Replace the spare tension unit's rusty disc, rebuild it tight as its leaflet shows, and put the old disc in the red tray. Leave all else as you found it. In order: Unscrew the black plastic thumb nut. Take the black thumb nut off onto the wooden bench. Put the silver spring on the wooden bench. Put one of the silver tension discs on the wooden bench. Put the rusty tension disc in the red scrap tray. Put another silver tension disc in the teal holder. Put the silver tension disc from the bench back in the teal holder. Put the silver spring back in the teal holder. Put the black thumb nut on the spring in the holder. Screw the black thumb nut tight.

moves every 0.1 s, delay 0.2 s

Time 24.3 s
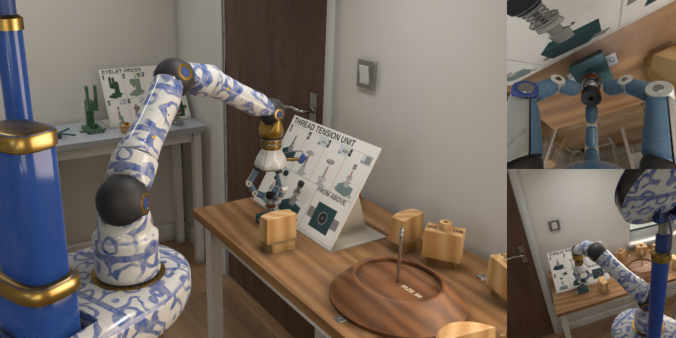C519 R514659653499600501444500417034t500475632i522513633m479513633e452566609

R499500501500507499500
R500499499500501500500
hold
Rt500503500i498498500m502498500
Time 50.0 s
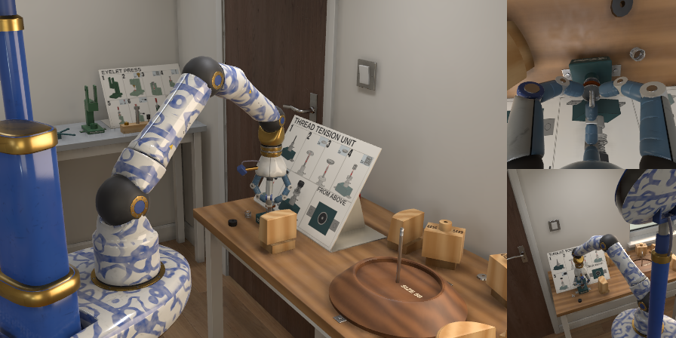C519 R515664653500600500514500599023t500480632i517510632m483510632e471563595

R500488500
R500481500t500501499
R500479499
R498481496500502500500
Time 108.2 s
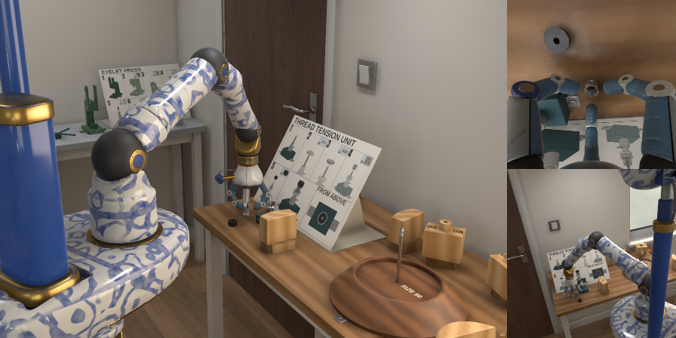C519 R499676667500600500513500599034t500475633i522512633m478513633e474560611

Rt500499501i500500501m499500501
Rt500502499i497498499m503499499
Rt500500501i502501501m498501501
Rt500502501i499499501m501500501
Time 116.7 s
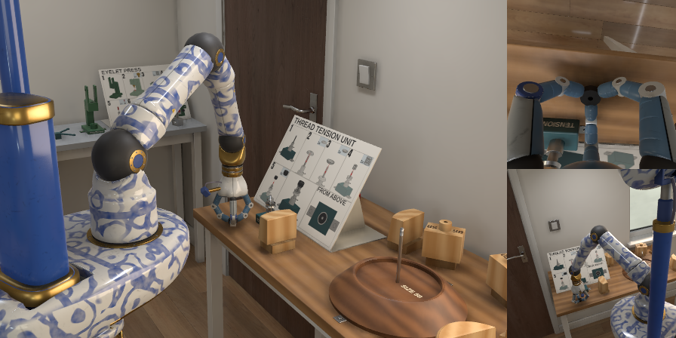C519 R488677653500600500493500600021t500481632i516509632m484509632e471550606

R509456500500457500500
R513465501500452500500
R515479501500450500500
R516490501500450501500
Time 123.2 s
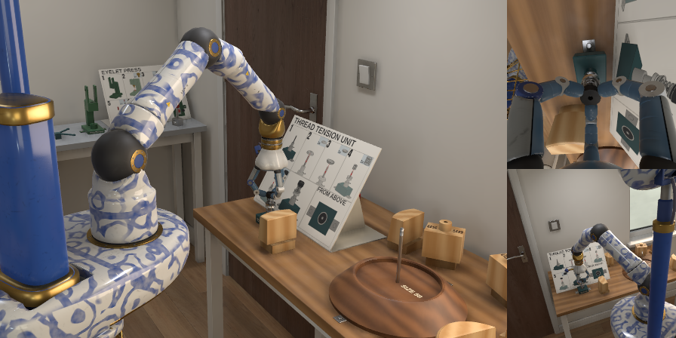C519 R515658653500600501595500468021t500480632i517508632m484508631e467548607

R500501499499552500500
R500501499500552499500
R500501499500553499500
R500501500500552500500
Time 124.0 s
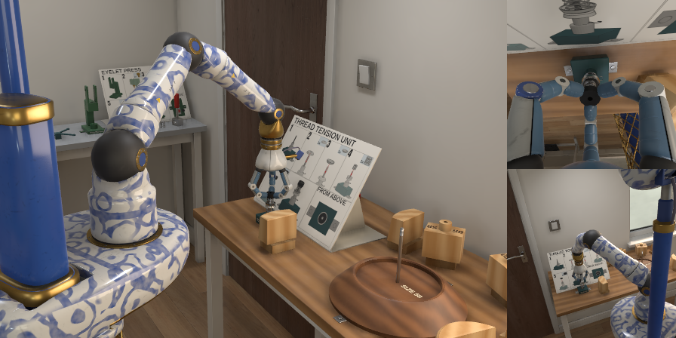C519 R515659653500600500478500402021t500480632i515508632m483508631e458551614

R501500500499537500500
R501501500499522500500
hold
hold
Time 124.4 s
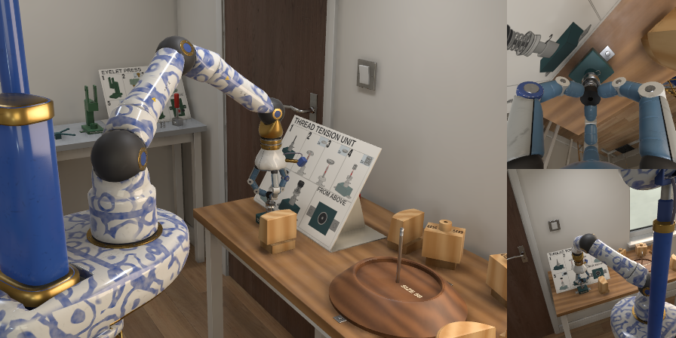C519 R514659653500600500422500438021t500481632i515509632m483509632e453554618

hold
R500500500500500500500
hold
hold
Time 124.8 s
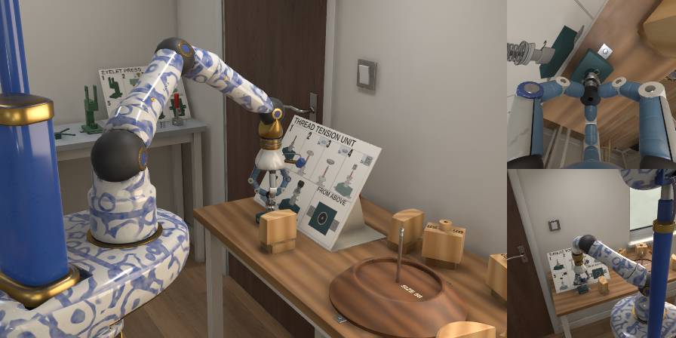C519 R514659653500600500417500444021t500481632i515509632m483509632e453555618

hold
R500500500500500500500
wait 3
R501500500500499500500t500502499i496498498m504497498
R501501500500497500500t500501499i499499499m501499499
R501501500500497500500t500499500i501500500m499500500
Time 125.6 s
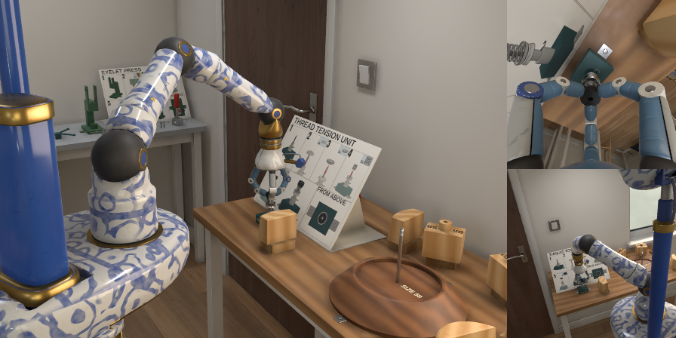C519 R514659653500600500417500444021t500481632i515509632m483509632e453555618

R501500500500495500500t500498500i501500500m499501500
R501500500500482500500t500498500i502501500m499501500
R500501500500468500500t500497500i502501500m498501500
R500500499500456500500t500497500i503502500m497502500
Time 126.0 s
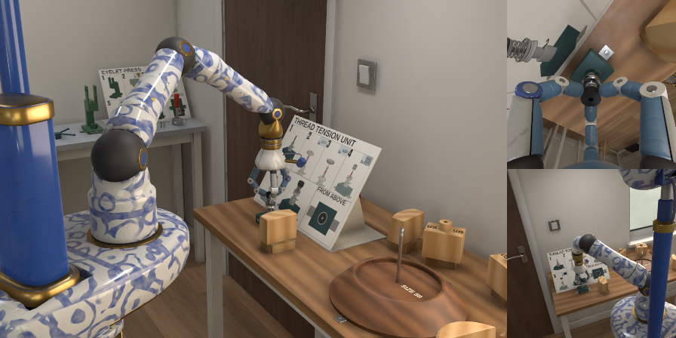C519 R514659653500600500422500437025t500479632i517510632m481510632e453554618

R500499499500448500500m497502500
R500499500500446500500t500498500i503501500m499501500
R500500500499445500500i502501500
R500500500499445500500t500499501m500501501
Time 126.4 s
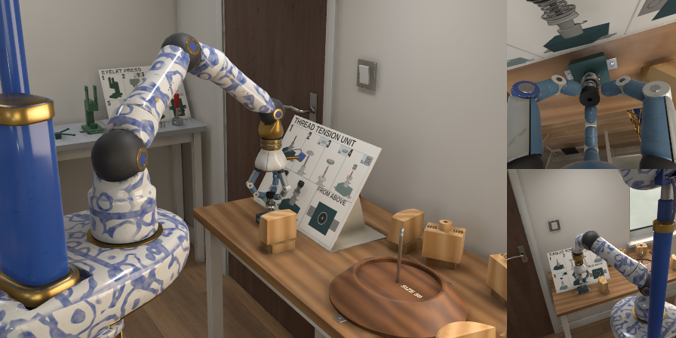C519 R515659653500600500480500402031t500476632i519511632m478511632e457552615

R500500500500445501500
R500499500500445501500
R500499500500444500500
R500500500501445500500
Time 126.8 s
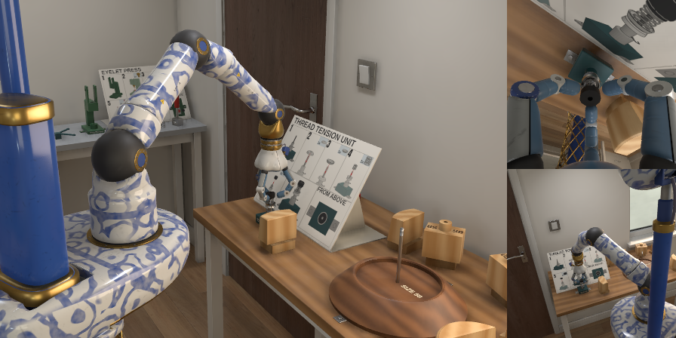C519 R515659652500600500567500425034t500475633i521512632m478512633e464549610

R500500500500445501500
R500499500500445501500
R500499500500445500500
R500500500500445500500
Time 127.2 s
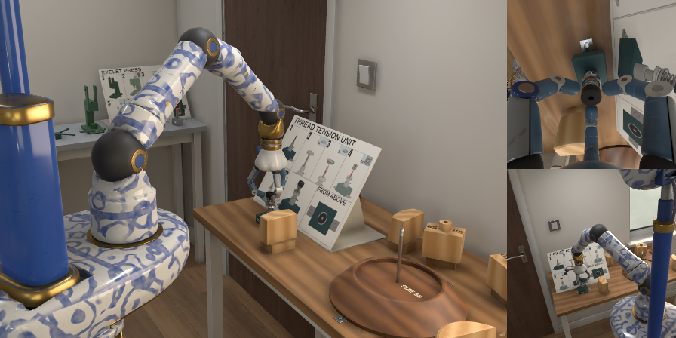C519 R515659653500600500599500488034t500475633i521512632m478512633e468548606

R500500500500445500500
R500500500500445501500
R500500500500445501500
R500500500500445500500
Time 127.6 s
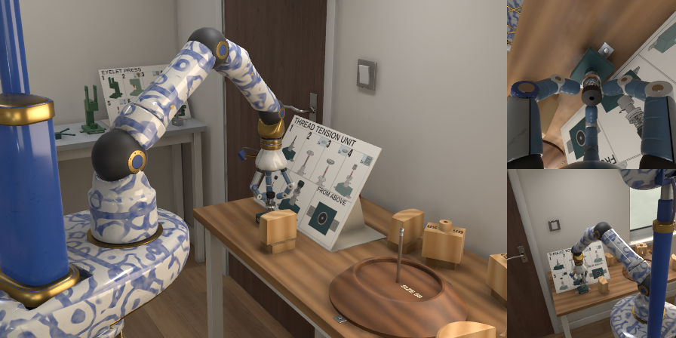C519 R515659653500600500576500565034t500475633i521512632m478512633e474547602

R500499500501444500500
R499499500500445500500
R500500500500446500500
R500500500500445500500
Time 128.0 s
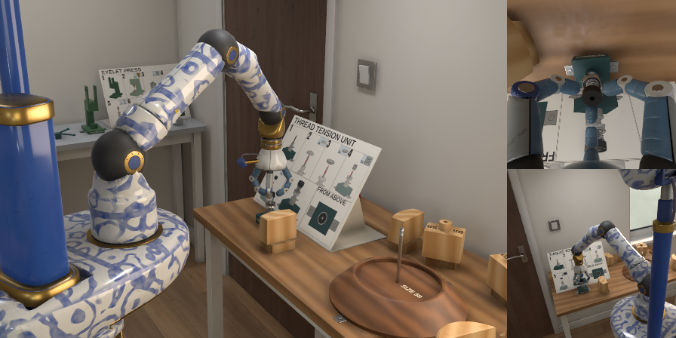C519 R515658652500600500493500600034t500475633i521512632m478512633e481548597

R500500499500445500500
R499500500500445501500
R500500500501445500500
R500499500501445500500
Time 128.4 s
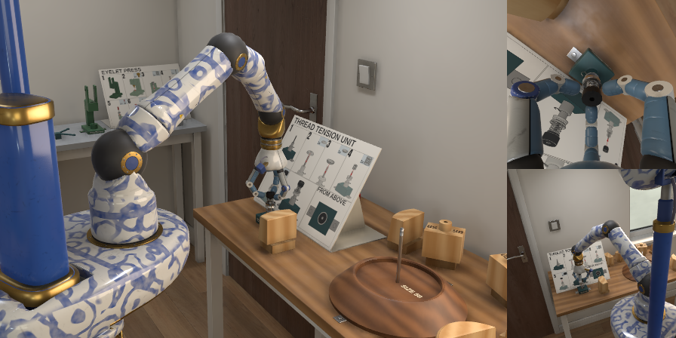C519 R515659652500600499429501570034t500475633i521512632m478512633e485550593

R500499499500444500500
R500500500500445500500
R500500500501445500500
R500500500501445500500
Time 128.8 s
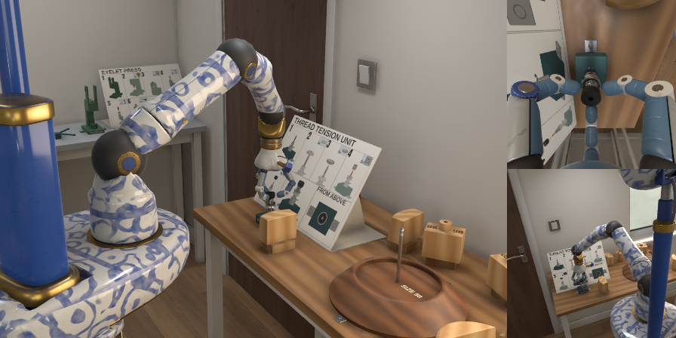C519 R515658652500600500400500494034t500475633i521512632m478512633e490552589

R500499500501446500500
R500500500500452500500
R500500500500461500500
R500500500500477500500
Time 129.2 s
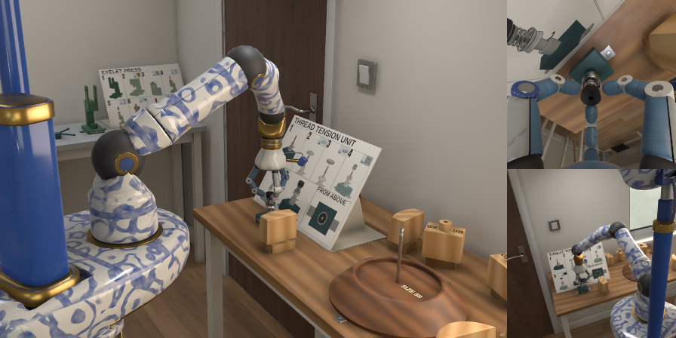C519 R515658652500600500435500424034t500475633i521512632m478512633e495556585

R500500500501492500500
hold
R500499500500500500500
hold
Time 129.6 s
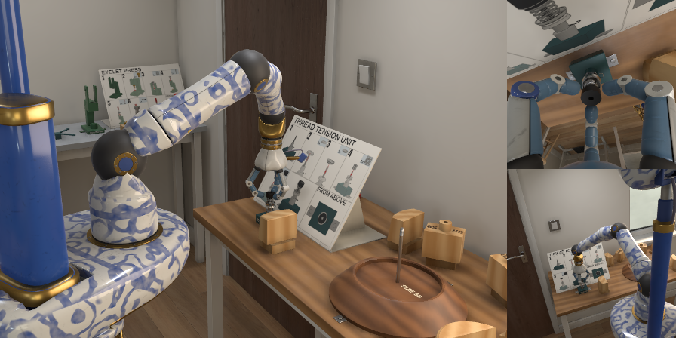C519 R515658652500600500459500409034t500475633i521512632m478512633e497558584

hold
R500500500500501500500t500503500i498499501m503499500
R500500500500502500500t500506500i496498501m505497500
hold
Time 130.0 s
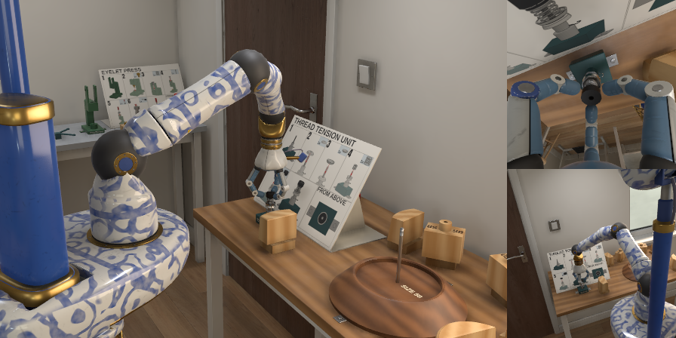C519 R515658652500600500459500409033t500475633i521512632m478512633e497558584

R500500500500502500500t500504500i495497500m505497500
R500500499500502500500t500503500i495497500m505497500
R500500499500505500500t500499499i499499499m501499499
R500500500500518500500t500501498i497498497m503498497
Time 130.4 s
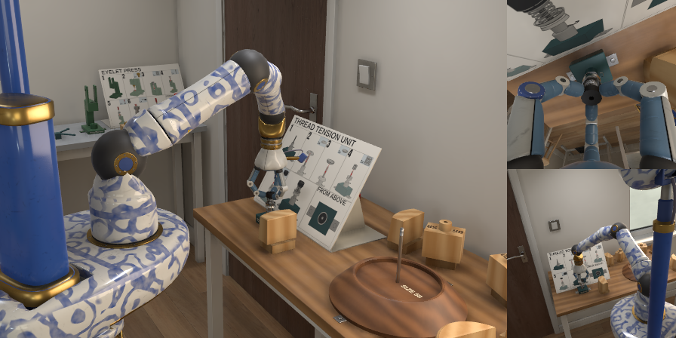C519 R515658652500600500456500410023t500481633i517510634m483510634e497557584

R500500500500532500500t500503497i494497495m506497495
R500500500500544500500t500505497i493496495m508495495
R500500500499552500500i493497496
R500499500499554500500
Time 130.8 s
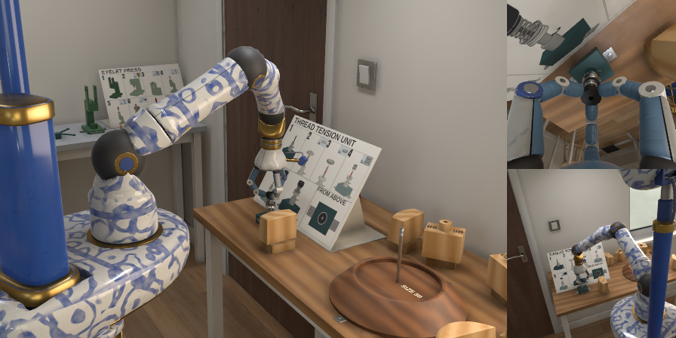C519 R515659652500600500428500430022t500480632i516509632m484510632e495556585

R501499500499555500500m506496496
R501499499500555500500
R501499499500555500500m506495496e491494507
R501499499499556500500
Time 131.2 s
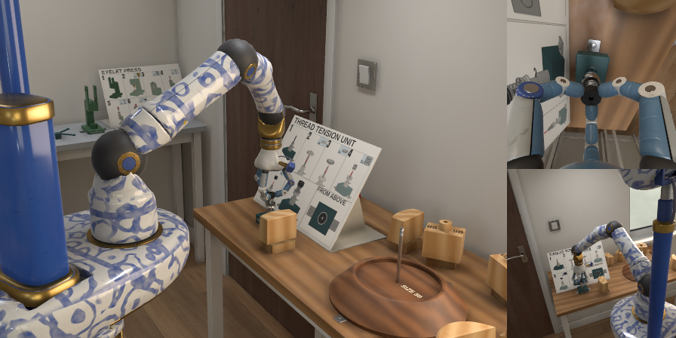C519 R515659653500600500400500503021t500481632i516509632m484510632e490552589

R500500499499555500500
R500500499500555500500i494496496
R501499499500556500500
R501499499499555501500
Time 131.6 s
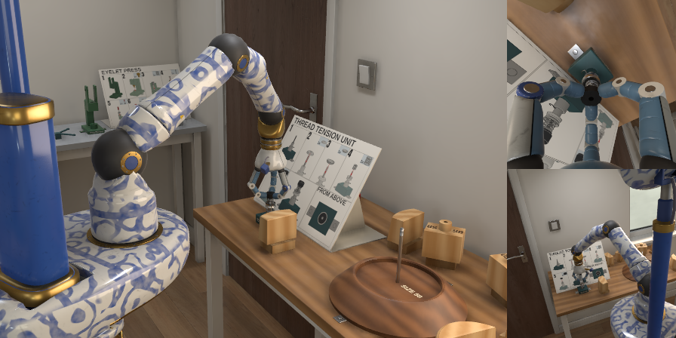C519 R515659653500600500443500582021t500481632i515509632m483509632e484549594

R500500499500555500500
R500500499500555500500
R500499498500555500500
R500499498499555500500
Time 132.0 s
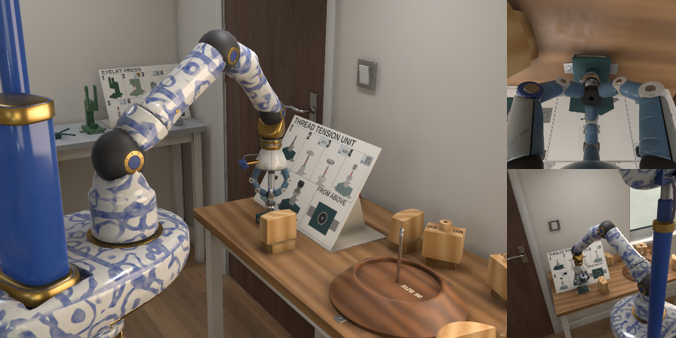C519 R515659653500600500513500599021t500481632i516509632m484509632e480548597

R500500499499555500500
R500500499500554500500
R500499499500555500500
R500499499500555500500
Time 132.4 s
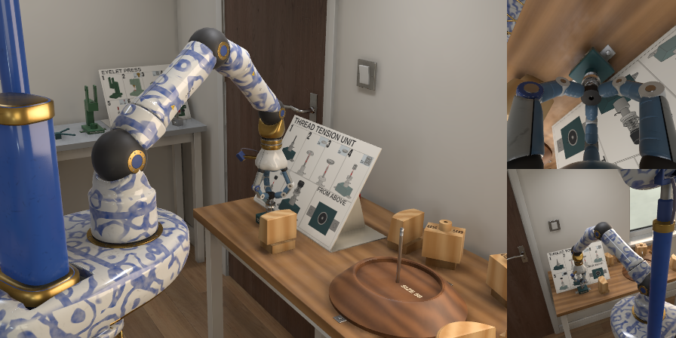C519 R515659653500600500582500558021t500481632i516509632m484509632e474548602

R500500499500555500500
R500500499500555500500
R500499499500554500500
R500499499500555499500
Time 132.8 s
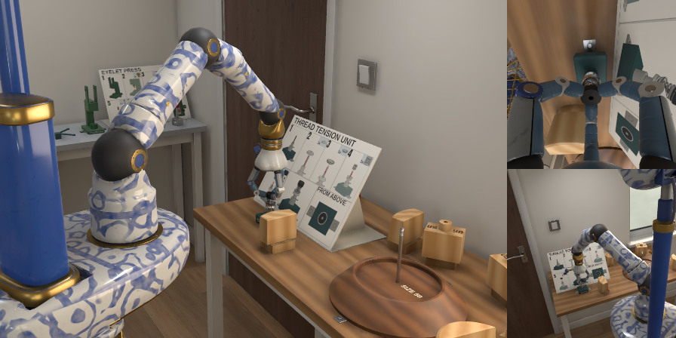C519 R515659653500600500598500479021t500481632i516508632m484509632e469548606

R500499499500555499500
R500499500500555500500
R500500500500555500500
R500499500500555500500
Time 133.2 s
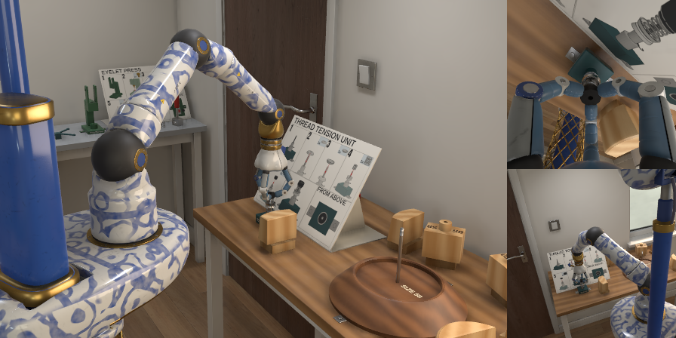C519 R515659653500600500551500414021t500480632i516508632m484509632e463549610

R501499500500556500500
R501499500500555500500
R501499500500553499500
R501499499500548499500
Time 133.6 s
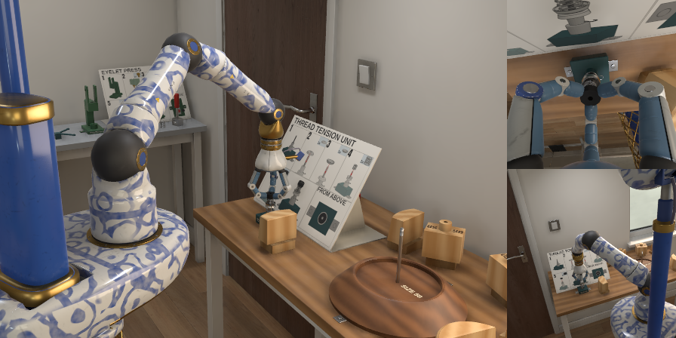C519 R514659653500600500472500404021t500480632i515509632m483509632e458552615

R501499499500540500500
R501499500500524500500
hold
R501499499
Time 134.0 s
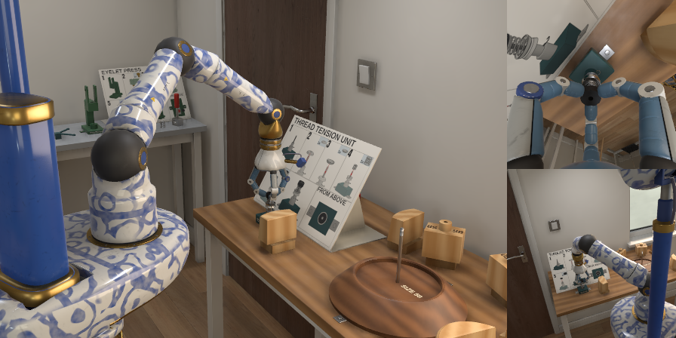C519 R514659653500600500419500441021t500481632i515509632m483509632e453555618

hold
R500500500500500500500
hold
hold
hold
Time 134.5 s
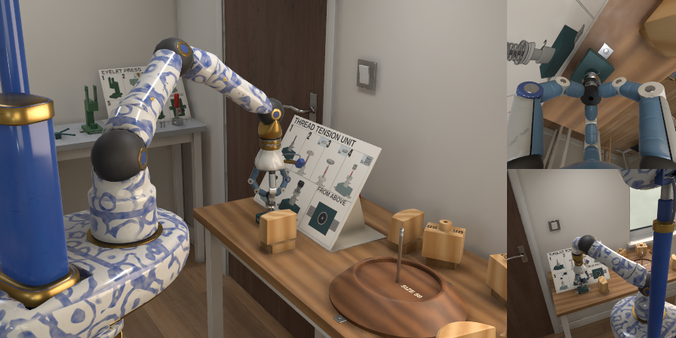C519 R514659653501600500417501444021t500481632i515509632m483509632e452555618

R500500500500500500500
Rm507494495
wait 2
Rm506495496
R501499499500499500500t500502499i497498498m503498498
R502499499499497501500t500499500i500500501m501500500
R502499499499497501500i501501500m499500500
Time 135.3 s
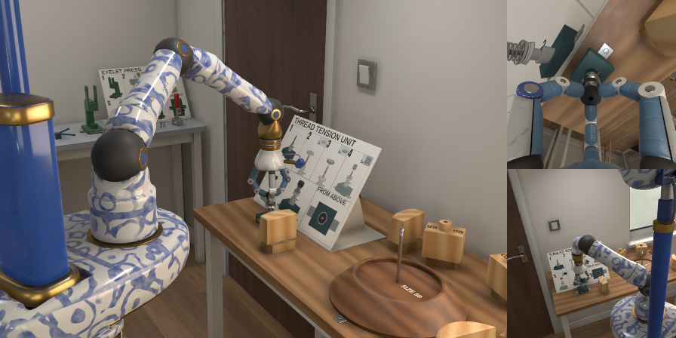C519 R514659653501600500417501444021t500481632i515509632m483509632e452555618

R501499499500495500500t500498500i502501500m499500500
R501499500500483500500t500498499i502501499m499501499
R500500500500468500500t500497500i503501500m498501499
R500500500500455500500t500497500i503501500m498502499
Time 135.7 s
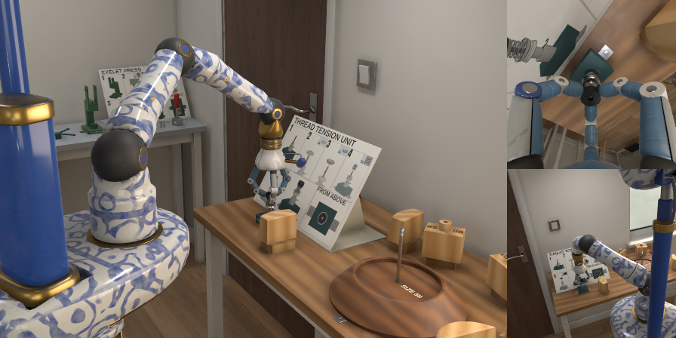C519 R514659653500600500422500437025t500479632i517510632m481510633e453555618

R500500500500448500500i504502500
R500499500500445500500
R500500500500445500500t500499501m499501501
R500500500500445500500
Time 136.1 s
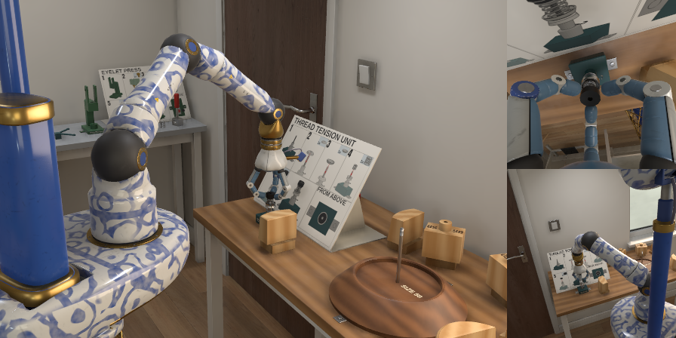C519 R514659653500600500480500402032t500476632i520512632m479511632e457552615

R500500499500445500500
R500499500500446501500
R500499500500445501500
R500500500500445500500
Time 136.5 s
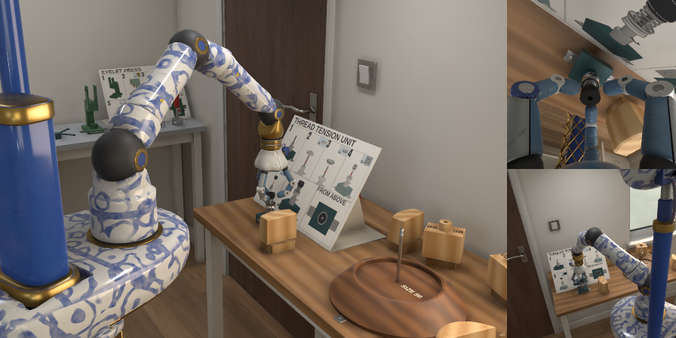C519 R515659653500600500558500419034t500475633i522513632m478512633e462549611

R500500500500445500500
R500500500500445500500
R500500500500445501500
R500499499500445501500
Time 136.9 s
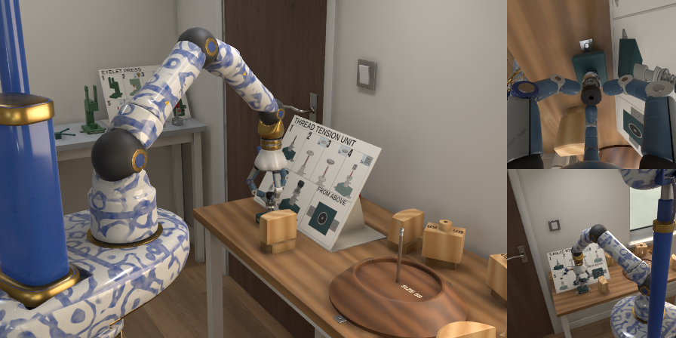C519 R515659653500600500599500488034t500475633i522513632m478512633e468548607

R500499500500445500500
R500500500500445500500
R500500500500445500500
R500500500500445501500
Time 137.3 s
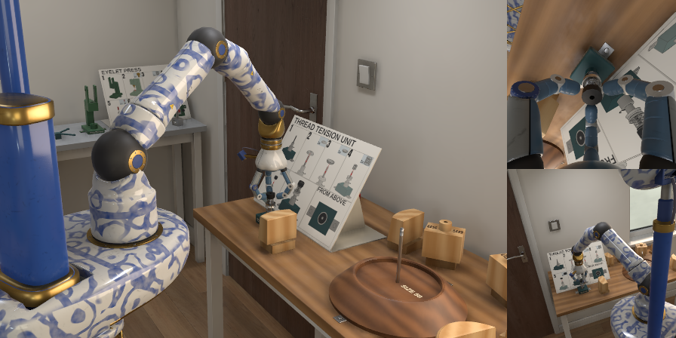C519 R515659653500600500576500565034t500475633i522513632m478512633e473547602

R500500500500445501500
R500500500500445500500
R500500500501445500500
R500500500501445500500
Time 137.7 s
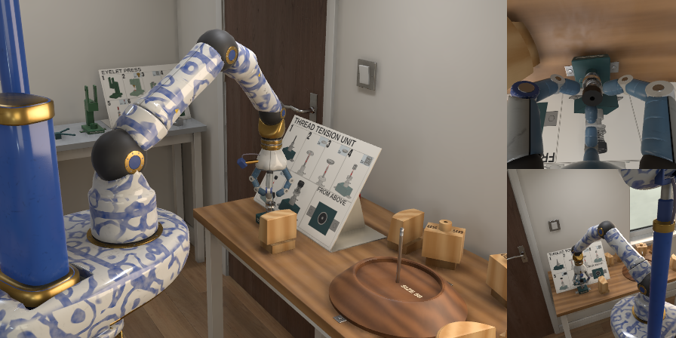C519 R515659653500600500504500600034t500475633i522513632m478512633e479548598

R500500500500445500500
R500500500500445500500
R499499500500445500500
R500499500501445500500
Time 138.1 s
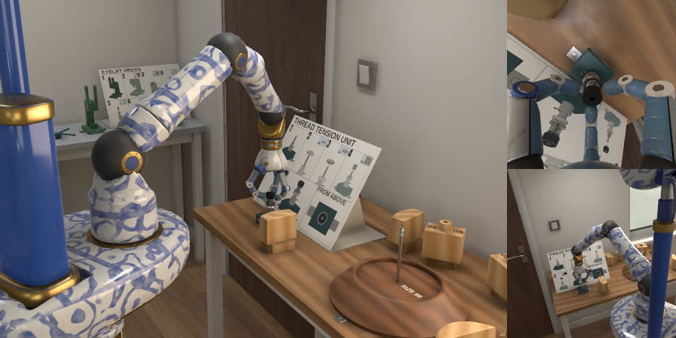C519 R515659653500600500428500570034t500475633i522513632m478512633e485550594

R499500500501445500500
R500500499500445500500
R500500500500445500500
R500500500500445500500
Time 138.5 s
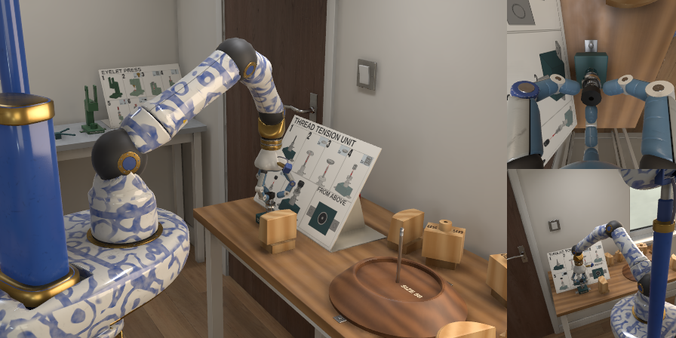C519 R515659653500600500400500495034t500475633i522513632m478512633e490552589

R500499500501446500500
R500500500501451500500
R500500500501460500500
R500500500500478500500
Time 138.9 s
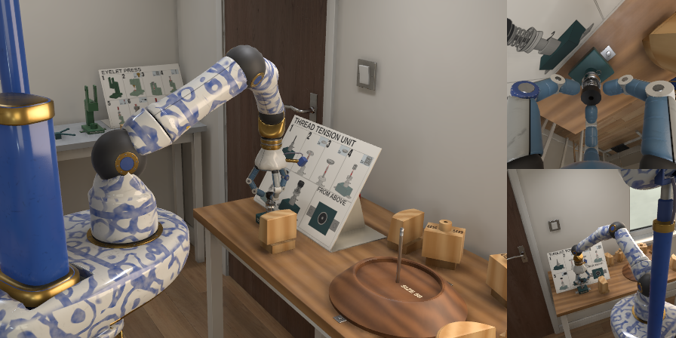C519 R515659652500600500441500419034t500475633i522513632m478512633e496556585

R500500500500493500500
hold
hold
Rt500504500i498499500m503499500
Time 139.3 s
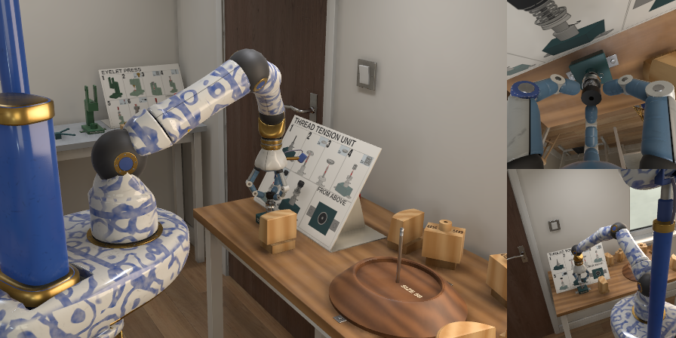C519 R515659652500600500459500409034t500475633i522513632m478512633e497557584

R500499500500501500500t500506500i496498500m505498500
R500499500500502500500
R500500500500502500500t500504500i496498500m504497500
R500500500500502500500t500498500i496498501m504497500
R500500499500505500500i496498500m500500499
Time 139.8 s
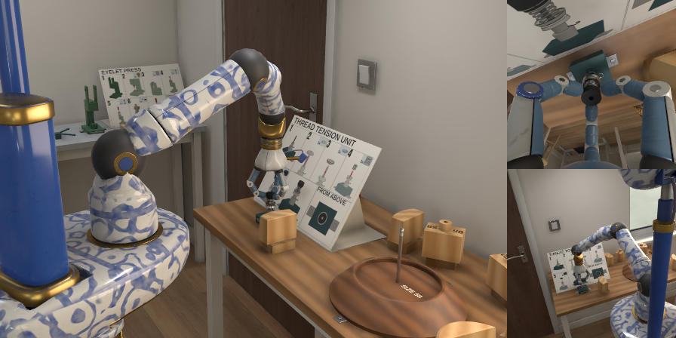C519 R515659652500600500457500409026t500480633i519511632m482511633e497557584

R500500499500518500500t500500499i500499500m501499499
R500500500500532500500t500504498i498499497m504498497
R499500501500544500500t500506497i495497496m507496496
R499500500499552500500t500505497i493497495m508495495
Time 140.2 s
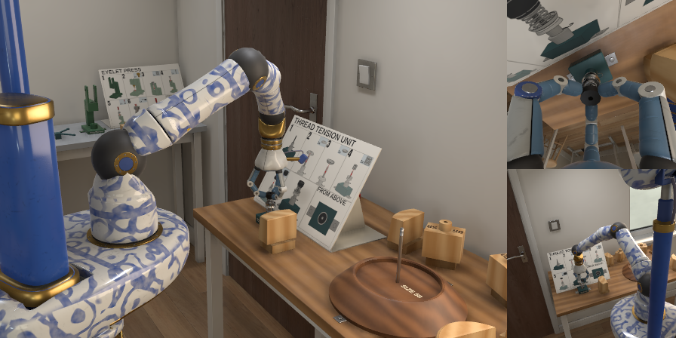C519 R516659652500600500446500416024t500478633i516509633m482510633e496556585

R500499500499555501500t500504498i493497496
R500499500500556500500
R500499500500555500500
R500499500499555500500
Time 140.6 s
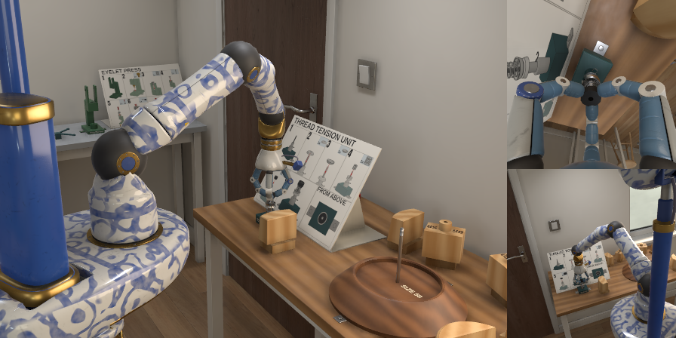C519 R515659652500600500404500473021t500481632i516508631m484510632e492553588

R500500500499555500500
R501500500499555500500
R501499500500555500500
R501499500500555500500
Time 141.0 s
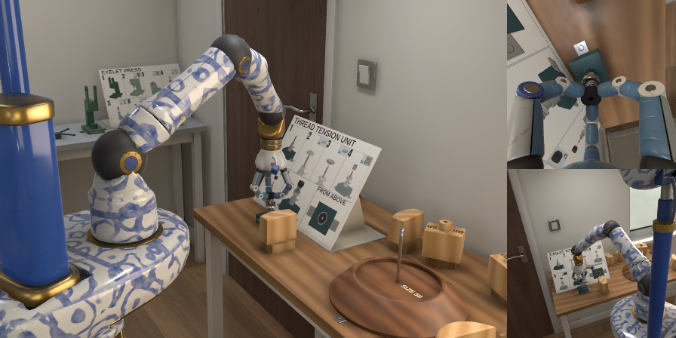C519 R515659653500600500415500552021t500481632i516508632m484510632e486550593

R501500499500555500500
R501500499499555500500
R501500499499556500500
R501500499500555500500
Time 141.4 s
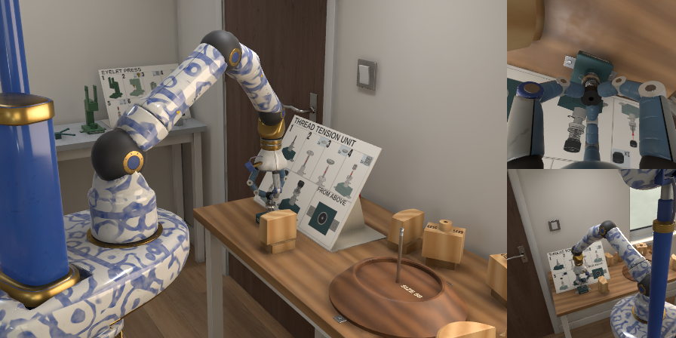C519 R515659653500600500481500598021t500481632i516508632m485510632e481548597

R501499499500555500500
R501500499500555500500e490499507
R501500499500555500500
R501500498500555500500i492499497m506494497
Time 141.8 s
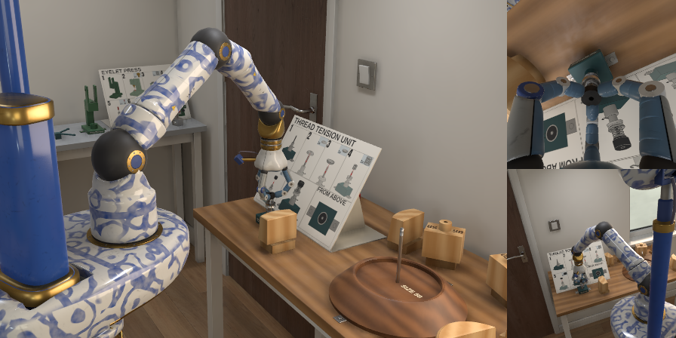C519 R515659653500600500560500580021t500481632i517508632m485510632e475548602

R500500498500554500500
R500500498500555500500
R500500498500555500500
R500500498499555500500
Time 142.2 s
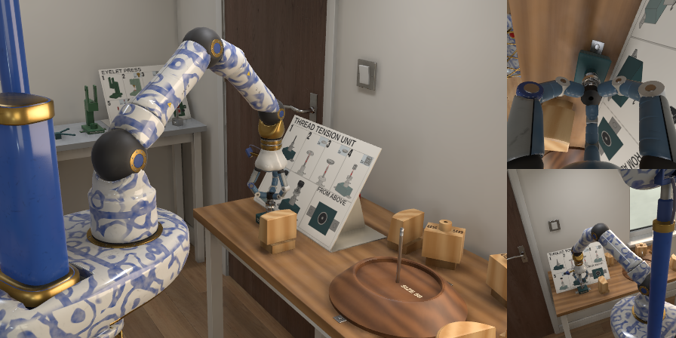C519 R515659653500600501600500501021t500481632i516508632m485510632e469548606

R500500498499555500500
R500500498500555500500
R500500498500556500500
R500500499500556500500
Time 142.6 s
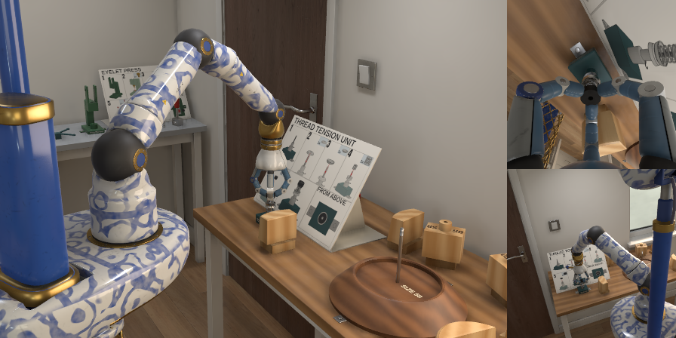C519 R515659653500600500576500434021t500481632i516508632m484509633e464549610

R500500499500555500500
R500500499500555500500
R500500499500555500500t500505497i494499496m507496495
R500500500500554499500
